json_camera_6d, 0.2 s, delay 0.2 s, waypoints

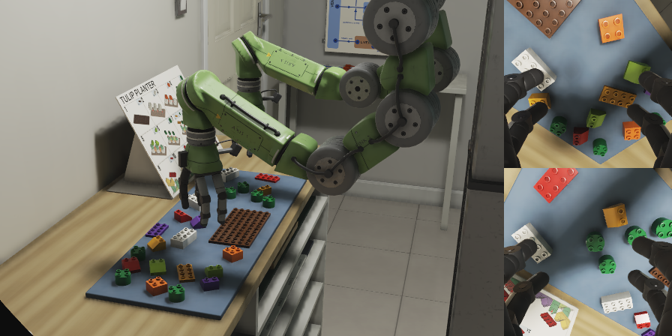R -9 -60 1886, -1 94 33, 40 31 -86, 88, tips 18 -55 147, 18 49 147, -18 49 147, -18 -49 147. L -105 88 1511, -1 94 33, 46 30 -84, 88, tips 18 55 147, 18 -49 147, -18 -49 147, -18 49 147. Base. Camera 724, 1 -94 -34
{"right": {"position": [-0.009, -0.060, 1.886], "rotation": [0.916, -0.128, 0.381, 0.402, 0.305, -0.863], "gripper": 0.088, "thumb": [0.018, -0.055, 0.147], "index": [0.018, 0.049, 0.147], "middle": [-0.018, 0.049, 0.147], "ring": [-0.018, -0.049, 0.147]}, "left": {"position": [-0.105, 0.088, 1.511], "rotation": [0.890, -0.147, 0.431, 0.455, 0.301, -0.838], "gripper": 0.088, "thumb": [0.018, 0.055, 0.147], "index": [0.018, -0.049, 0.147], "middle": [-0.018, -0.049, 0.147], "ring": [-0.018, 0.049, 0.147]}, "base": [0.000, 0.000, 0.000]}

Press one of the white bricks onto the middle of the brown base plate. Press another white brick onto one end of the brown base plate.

{"right": {"position": [-0.066, -0.018, 1.985], "rotation": [0.586, -0.271, 0.764, 0.810, 0.212, -0.546], "gripper": 0.051, "thumb": [0.018, -0.037, 0.147], "index": [0.018, 0.030, 0.147], "middle": [-0.018, 0.030, 0.147], "ring": [-0.018, -0.030, 0.147]}, "left": {"position": [-0.153, 0.121, 1.597], "rotation": [0.431, -0.305, 0.849, 0.903, 0.155, -0.402], "gripper": 0.051, "thumb": [0.018, 0.036, 0.147], "index": [0.018, -0.031, 0.147], "middle": [-0.018, -0.031, 0.147], "ring": [-0.018, 0.031, 0.147]}, "base": [0.000, -0.001, 0.000]}
